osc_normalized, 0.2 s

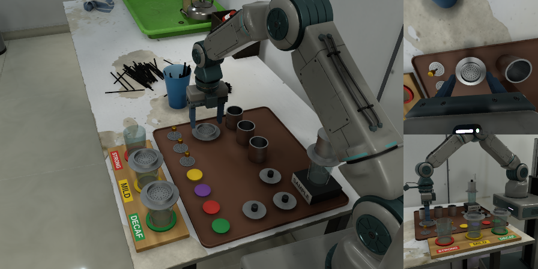R 649 140 52, 0 0 -100, 2 -100 0, 72. Camera -229 427 743, 74 -23 -63, -29 -96 2

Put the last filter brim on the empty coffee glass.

[0.001, 0.000, -0.016, 0.000, 0.000, 0.000, -0.31]
